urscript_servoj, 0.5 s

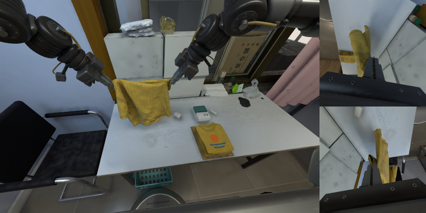R joints 125 33 -101 110 -57 20 92, 532 -105 395, 24 44 -87, -97 13 -21, 3. L joints 129 40 -107 113 -55 22 89, 528 159 394, 25 -43 -87, 97 15 21, 4. Torso joints 701. Base. Camera 131 -8 649, 70 -7 -71, -9 -100 0
servoj([2.1847, 0.5758, -1.7708, 1.9179, -0.9962, 0.3410, 1.6099]) # right
rq_move(249) # right
servoj([2.2587, 0.6909, -1.8760, 1.9646, -0.9631, 0.3808, 1.5568]) # left
rq_move(246) # left
set_torso([0.701])
set_base([0.000, 0.000, 0.0000])

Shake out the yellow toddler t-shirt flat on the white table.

servoj([2.3013, 0.5000, -1.7729, 1.6708, -1.0766, 0.5453, 1.4971]) # right
rq_move(251) # right
servoj([2.3676, 0.6035, -1.8721, 1.7173, -1.0511, 0.5872, 1.4503]) # left
rq_move(250) # left
set_torso([0.702])
set_base([0.000, 0.000, 0.0001])
